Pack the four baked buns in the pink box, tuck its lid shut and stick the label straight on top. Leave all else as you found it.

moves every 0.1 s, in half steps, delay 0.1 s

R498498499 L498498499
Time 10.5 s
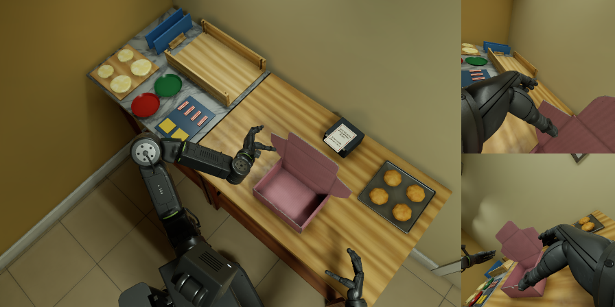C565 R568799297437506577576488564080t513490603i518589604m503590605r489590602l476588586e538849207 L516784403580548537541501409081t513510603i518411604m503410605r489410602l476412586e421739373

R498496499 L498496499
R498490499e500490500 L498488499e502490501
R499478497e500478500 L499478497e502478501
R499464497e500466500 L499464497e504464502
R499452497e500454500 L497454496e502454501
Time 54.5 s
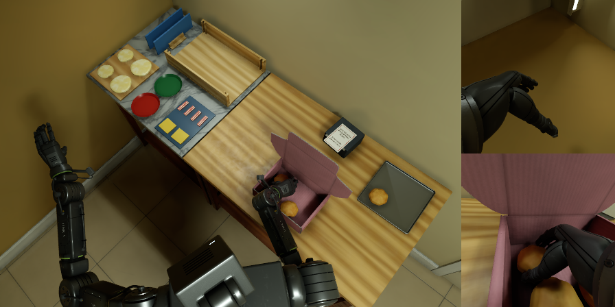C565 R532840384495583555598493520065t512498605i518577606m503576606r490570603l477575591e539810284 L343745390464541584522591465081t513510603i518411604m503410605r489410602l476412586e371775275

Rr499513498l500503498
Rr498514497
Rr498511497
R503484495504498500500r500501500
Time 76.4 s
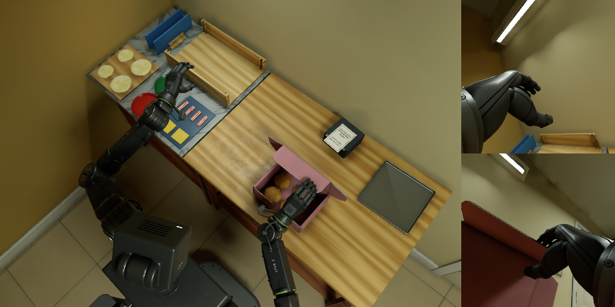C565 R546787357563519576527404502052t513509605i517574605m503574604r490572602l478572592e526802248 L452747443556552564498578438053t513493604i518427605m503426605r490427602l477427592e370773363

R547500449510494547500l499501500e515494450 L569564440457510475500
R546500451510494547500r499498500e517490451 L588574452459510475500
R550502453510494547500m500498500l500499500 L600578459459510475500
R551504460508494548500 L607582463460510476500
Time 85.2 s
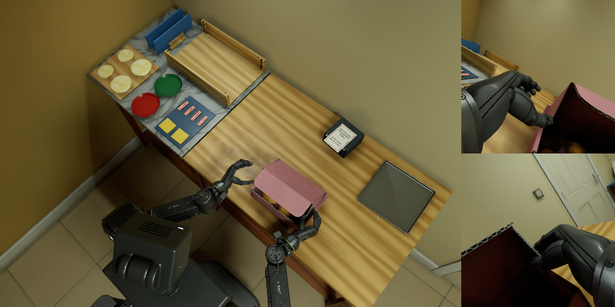C565 R552813343524512596596479479002t513532604i518548606m504546604r490551602l477552591e519805233 L498807381594532513505525403053t513494605i518428606m503428605r490428603l477426592e389804330

L497414512530516535500
L510412498532516535500e493434615
L520418487532518535500e509438605
L527426477532518535500e527448591
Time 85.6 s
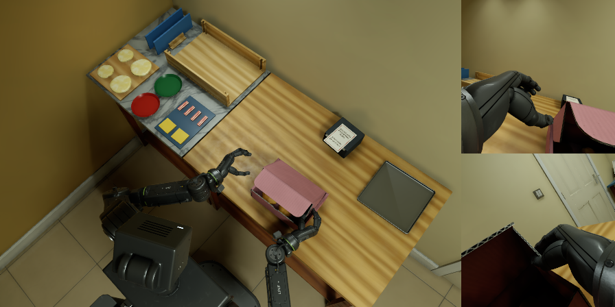C565 R552813343524512596596479479002t513532604i517547605m504546603r490551602l477552591e519805233 L498794383587548512490541409054t513494605i518428606m503428605r490428603l477426592e383794350

L539438466532518535500e547466572
L553450450532518535500e569484556
L567464435533518534500e593502538
L579478420533518534500e613514524
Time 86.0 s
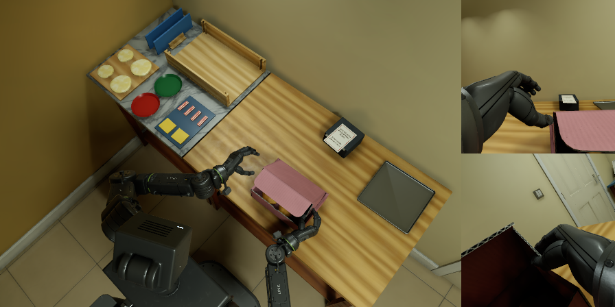C565 R552813343524512596595479479002t513532604i517547605m504546603r490551602l477552591e519805233 L504785378577562514472552419054t513494605i518428606m503428605r490428603l477426592e389788363

L587486413532518535500e627518513
L591490409532518535500e637514502
L584492414529516532500e631508497
L572492426525514526500e612502494
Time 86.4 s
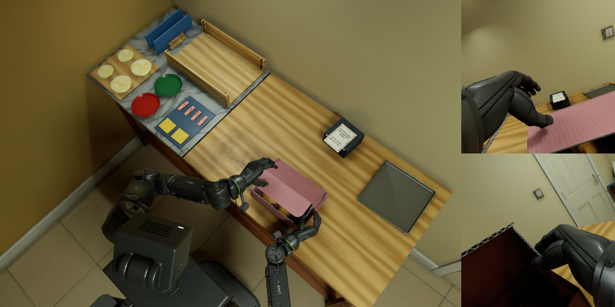C565 R552813343524512596596479479002t513532604i517547605m504546603r490551602l477552591e519805233 L518783365565574519454558433054t513494605i518427606m503428605r490428603l477426592e409790366

L549494446517510519500
L528494469
L511496486503504504500
hold
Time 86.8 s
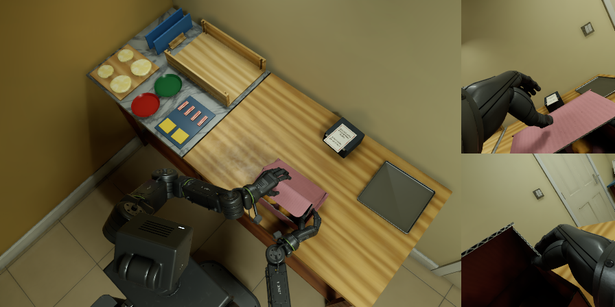C565 R552813343524512596596479479002t513532604i517547605m504546603r490551602l477552591e519805233 L526782357558578524445559441054t513494605i518427606m503428605r490428603l477426592e424791365

L498500499
hold
Rt498507497i500491496m500499500 L498502499
Rt499506498i500492497l500501500 L497516496499496502500
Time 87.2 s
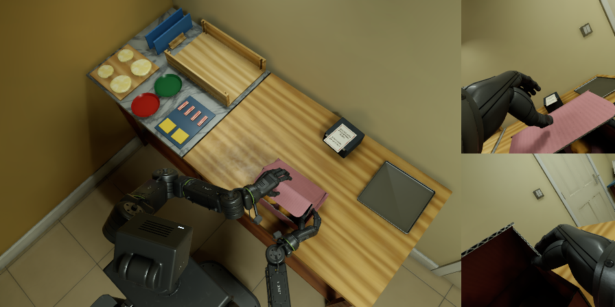C565 R552813343524512596596479479002t513532604i517547605m504546603r490551602l477552591e519805233 L526782357558578523444559442054t513494605i518427606m503428605r490428603l477426592e424791365

Rt499505498m500500501 L495532496499494502500e493522474
Rt499504499 L495546496496492505500e491532460
Ri500492497 L499552497495494506500e490530462
Rt499504499m500501500 L503554504491496509500e494520475
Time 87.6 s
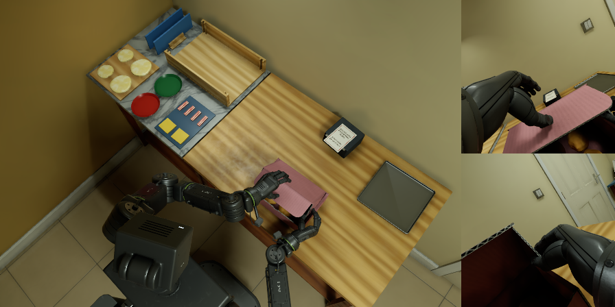C565 R552813343524512596596479479002t512531604i517547605m504546604r490551602l477553591e519804232 L526788356556580523445557439054t513494605i518427606m503428605r490428603l477426592e423795360

R498502499 L508554511488498510500t500498500i500502500m501502500r500501500l500502500e499510488
Rt500503499i500494498 L513552515486498511500t500496500m501501500e504502497
Rt500501500i500496499 L515546519485498513500t500492500i500504500m500503500l500501500
Ri500499500 L517540519485500513500t500501500i500501500m500501500
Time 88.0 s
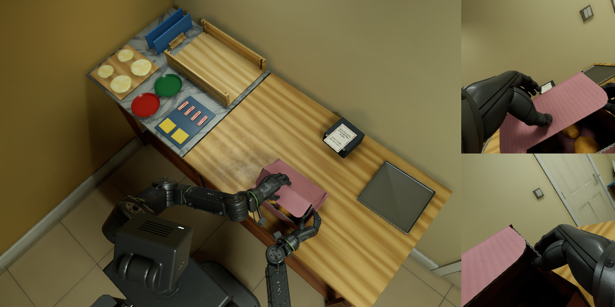C565 R552813343524513596596479479004t512530604i517547605m504546604r490551602l477553591e519805232 L527796358551584519443550435049t513490605i518429606m504429605r490428603l477428592e423796358

Rt500500499i499500500r500501500 L515532519485500513500
Rt500499500i500501500m500501500r500502500l500502500 L510522512t500505500i500499500
Rt500499500i500502500m500502500r500503500l500503500 L505510507
Rt500498500i500503499m500503500r500503500l500503500 L501504503499500502500
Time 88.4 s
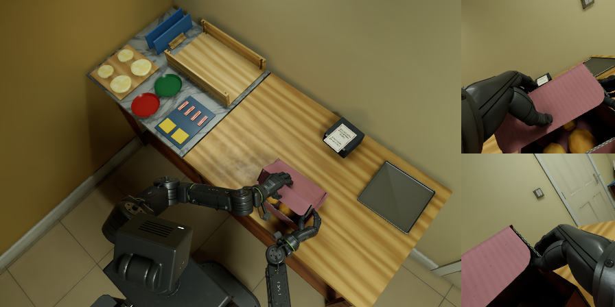C565 R552813343523513596596479479006t512529604i517549606m504547604r490552602l477554591e519804232 L530801360546588512440541431050t513492604i518430606m504429605r490428603l477427592e425795359

R497498496t500494500i500508499m500507500r500506500l500506500
R489502481t501487500i500513500m500512501r500510500l500510500
R480508464t501496500i500503500m500504501r500503500l500503500
R477508442t500494500i500504500m500506501r500505500l500505500e458504444 Lt498500500
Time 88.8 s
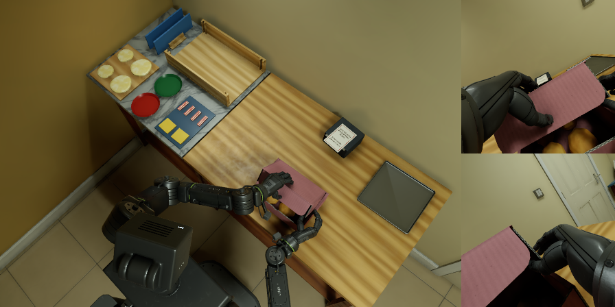C565 R551813341523513596596479480024t512520604i517559605m504556605r490560602l477563591e519804232 L530801360545588512440540431051t514493604i518430606m504429605r490428603l477427592e426795359

R487506427t500499500r500501500l500501500e424508432
R518496417m500504500r500501500l500501500e421504428 Lt498499500
R548486419l500499500e441496434 L498502499r500502500l500502500
R561482430e466492450 L495508496507500495500t499494500i500502500m500501500r500506500l500506500
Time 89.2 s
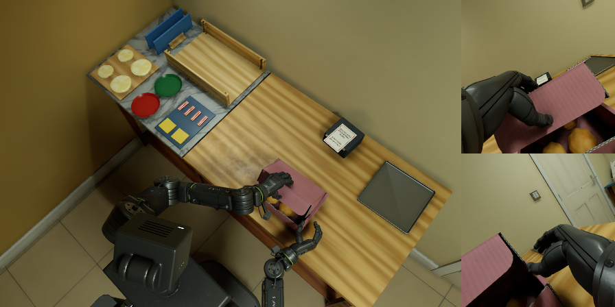C565 R551814330523513596596480480029t512518604i517560605m504560605r490562602l477564591e510805222 L530801360545588512440540431051t513493604i518430606m504429605r490428603l477427592e426795359

R555482447e480492464 L493518492514500489500t500492500i500504500m500502500
R536488466e489494481 L488528488523500480500r500501499
L485536484528500474500t500492500i500503500m500503500r500501499l500502500
L482542482532500471500i500503500
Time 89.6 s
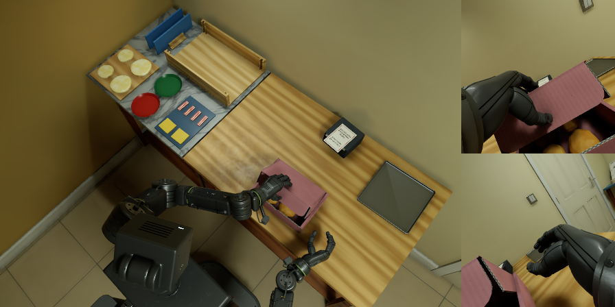C565 R559812322523513597596479480029t512518604i517560605m504560605r490562602l477563592e506804214 L529804359551584519443549434047t513491605i518432606m504430605r490431602l477433592e423796358

L482548482535500470500t499493500m500503500l501500500
L484550483532500471500t499493499r500502500
L485550484530500475500i499504499m500503499
L487546485525500476500t499495500i499503500m500503500r500501500l499499500
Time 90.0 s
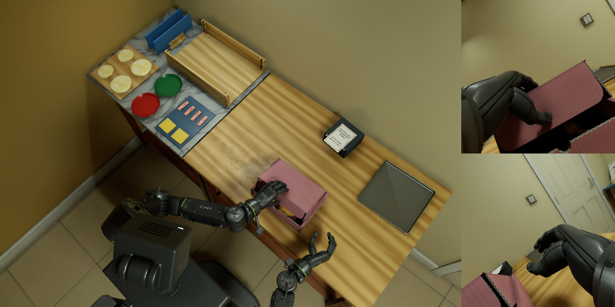C565 R560811321523513596596479480029t512518604i517560605m504560605r490562602l477563592e506803214 L527812357564568535454571446044t513489604i518432606m504431605r490431602l478433592e414802349

L489542486520502481500t499497500i500502500m500502500
L492530489t499498500i500501500
hold
Lt500498500i500501500
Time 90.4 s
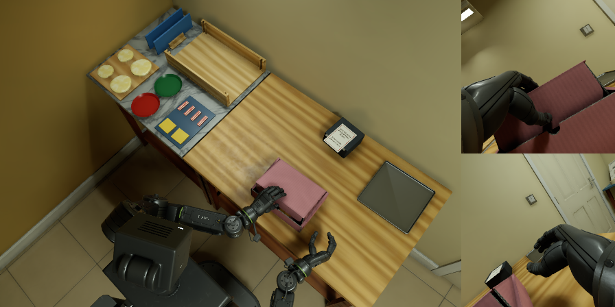C565 R560811321523513596596479480029t512518604i517560605m504560605r490562602l477563592e506803214 L525817356569560540459578453046t513490605i518432605m504431605r490431602l477432592e412804345

Lt500497500
Lt500496500i500502500
Lt500494500i500503500
R498490499 L499500497501498503500t500497500i500501500m500501500
R498474499 L498500495500494509500t500501500i500499500m500501500r500501500
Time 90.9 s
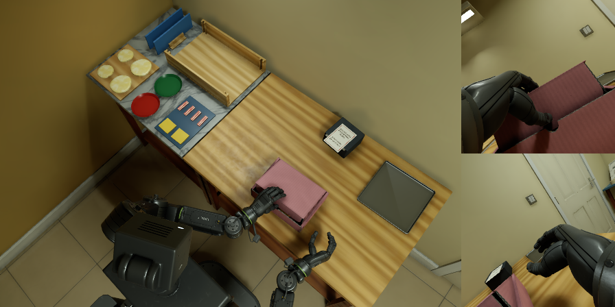C565 R560811322523513596596479480029t512518604i517560605m504560605r490562602l477563592e506803214 L525817355570560540459578453046t513490605i518432606m504431605r490431602l477432592e412804345

R498458499 L499500493498488519500m500499500r500499500l500499500e515504492
R498450499 L497500492496482527500t500502500i500498500m500498500r500498500l500498500
R499456497 L496502489495480533500t500502500i500498500m500498500r500497500l500497500
R499470497 L496506489494478535500t500503500i500497500m500498500r500497500l500496500
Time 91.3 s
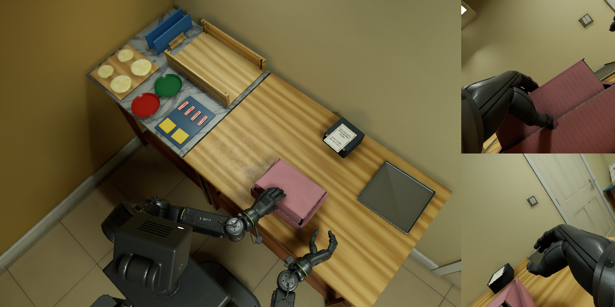C565 R559805322523513596596479480029t512518604i517560605m504560605r490562602l477563592e506803213 L525817355560567543455573449051t513493605i518430606m503429606r490429602l477430592e414804344

L494512488492480534500t499508500i500491500m500492500r500492500l500493499
L494522490491486529500t499511500i500488500m500487499r500488500l500490497
L495534493492492521500i500488499m500487499r500491500e512512466
L495542496493496514500i500491499m500491499r500495500l500494498e503512466
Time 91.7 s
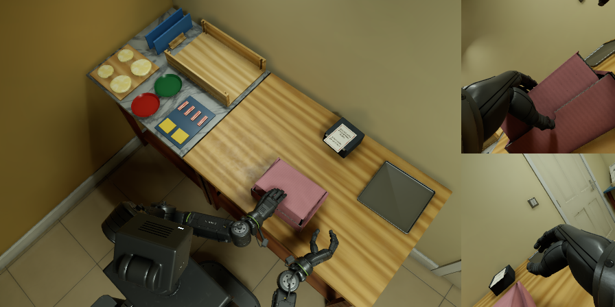C565 R560803321523513596596479480029t512518604i517560605m504560605r490562602l477563592e507803213 L524820353543578545448562441073t512502605i518416605m503416605r490418602l477421590e419806340

L496546498r500498500
L496544498i500499500m500499500l500498499
L498538499497500501500i500503501m500502501r500501501
L497532501i500504501m500503501
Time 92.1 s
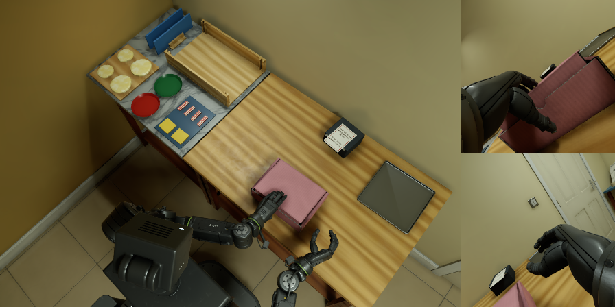C565 R560803321523513596596479480029t512518604i517560605m504560605r490562602l477563592e507803213 L523828353538581544446558439081t512505605i518411604m503411604r490414602l477418589e419807335

L497524501m500504501r500502501
Li500504500m500504500
L498494499i500505500m500504500r500501500
L498464499m500505500
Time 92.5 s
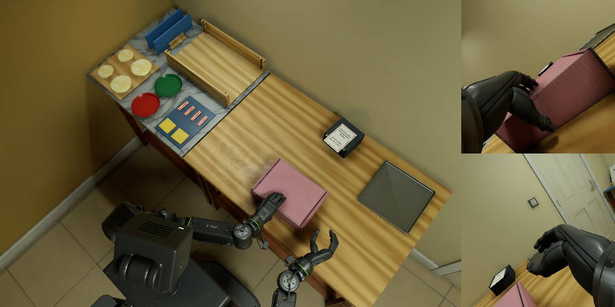C565 R560803321523513596596479480029t512518604i517560605m504560605r490562602l477563592e507803213 L523831353538581544446558439079t512505605i518413604m503413605r490415603l477418589e419808334

L492436507500504500500t500499500i500504501m500502500r500499500l500502501
L481416522501510498500t500493501i500505501m500502500r500499500l500501500
L464416542501522498500t500489501i500506501m500502500e450474571
L446430565502534496500t500501500i500501500m500501500r500503499l500499499e417456602
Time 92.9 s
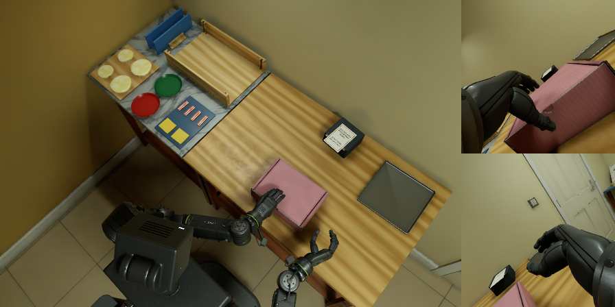C565 R560803321523513596596479480029t512518604i517560605m504560605r490562602l477563592e507803213 L521819355541581542443558442067t512499605i518421606m503417605r490415603l477420590e416806339

L433444583503544495500t500504499i500497500m500501500e391434623
L427454591501548494500e378412623
L423458594501550494500e377392616
L424460592501550494500e384378602
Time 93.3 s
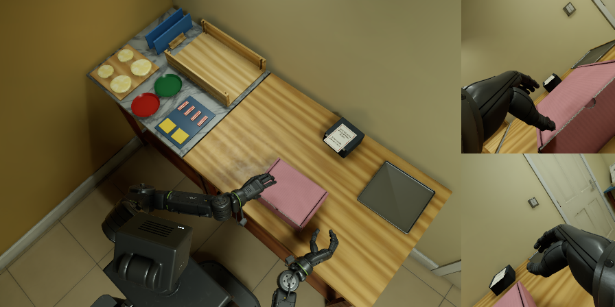C565 R559803322523513596596479480029t512518604i517560605m504560605r490562602l477563592e507803213 L511811369552580531432560458072t512503605i518418605m503418605r490418602l478421590e397794359

L430464584503546495500
L441468571502538496500
L458478551501526498500
L476486531
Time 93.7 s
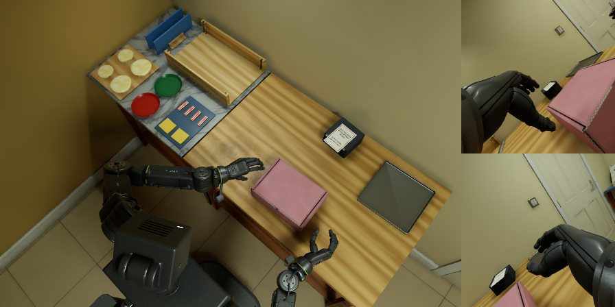C565 R559803322523513596596479480029t512518604i517560605m504560605r490562602l477563592e507803213 L501807380559578519426562474073t512503605i518418605m503418605r490418602l478421590e385780368

L489494513498506499500
hold
hold
hold
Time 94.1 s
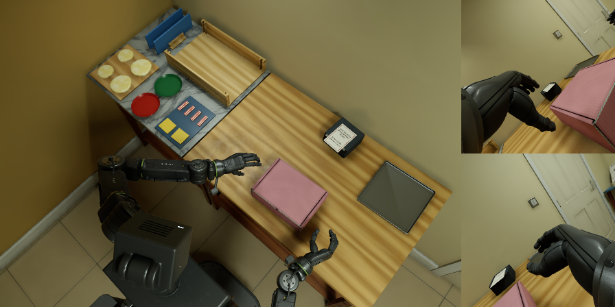C565 R559803322523513596596479480029t512518604i517560605m504560605r490562602l477563592e507803213 L499806383560578516425562477073t512503605i518418605m503418605r490418602l478421590e382774371

hold
hold
R501500498
L502500496
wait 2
L499498497
R499498497
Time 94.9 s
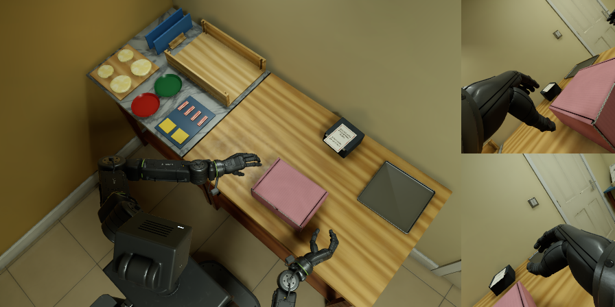C565 R560803322523513596596479480029t512518604i517560605m504560605r490562602l477563592e507803213 L500806383560578516425562477073t512503605i518418605m503418605r490418602l478421590e382775371

hold
B501500501
B506503511
B514509528
B523515545
B528519554
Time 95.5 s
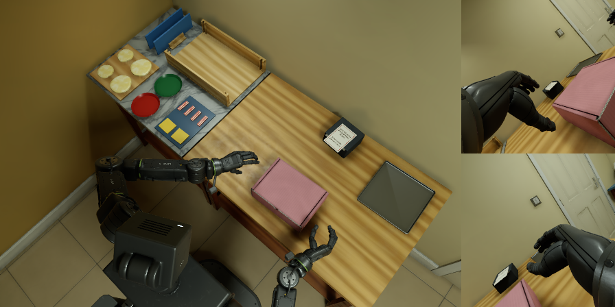C565 R558802327520512597596479483029t512518604i517560605m504560605r490562602l477563592e510803218 L496805386559578519426562475073t512503605i518418605m503418605r490418602l478421590e379774371

B528518553
B522515543
B514509527
hold
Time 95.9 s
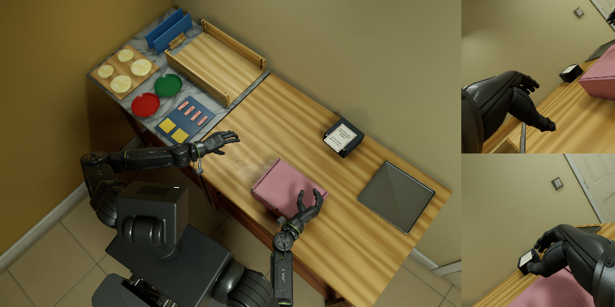C565 R548803362504513599598479499029t512518604i517560605m504560605r490562602l477563592e518803245 L477806411556578527431562462073t512503605i518418605m503418605r490418602l478421590e364774374

hold
hold
hold
L499502506500500500500
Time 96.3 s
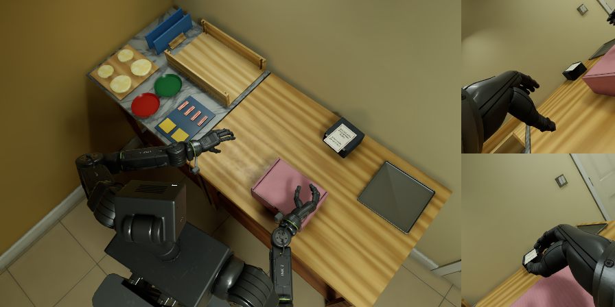C565 R548802361503512599598479499029t512518604i517560605m504560605r490562602l477563592e518803245 L477805409556578528431562463073t512503605i518418605m503418605r490418602l478421590e364774374

hold
hold
hold
L500498496
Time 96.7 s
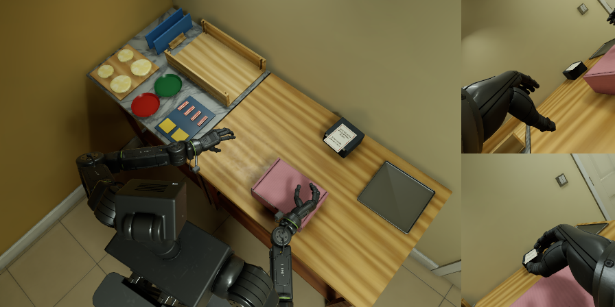C565 R548803362503513599598479499029t512518604i517560605m504560605r490562602l477563592e518803245 L477806410556578528431562462073t512503605i518418605m503418605r490418602l478421590e364774374

hold
hold
R506500510494500495500
R514502522486500489500
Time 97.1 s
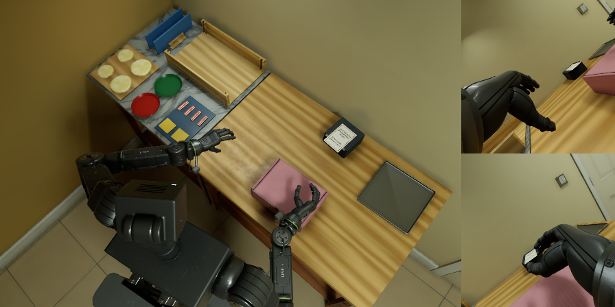C565 R548803362503513599598479499029t512518604i517560605m504560605r490562602l477563592e518803245 L477806410556578528431562463073t512503605i518418605m503418605r490418602l478421590e364774374

R525504536476502482500
R532504549469502476500
R536506555465502472500
R536504560463502471500e561490563
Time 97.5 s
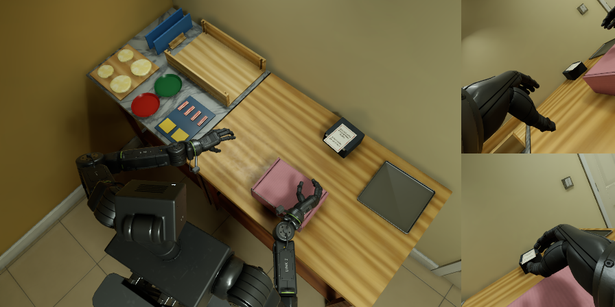C565 R551804367506523597596471501029t512518604i517560605m504560605r490562602l477563592e523803250 L477806410556578528431562463073t512503605i518418605m503418605r490418602l478421590e364774374

R536506558461502470500
R536506558461502470500
R537506560463502471500
R537506560463502471500
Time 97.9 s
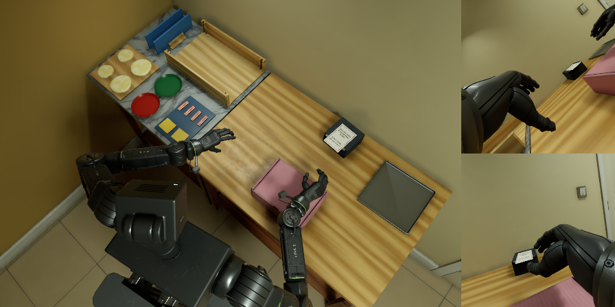C565 R557806377512541590590456508029t512518604i517560605m504560605r490562602l477563592e532801261 L477806410556578528431562463073t512503605i518418605m503418605r490418602l478421590e364775374

R535504561463502471500
R535506561461500470500e538476574
R535506561461502470500e534474577
R536506560463502471500
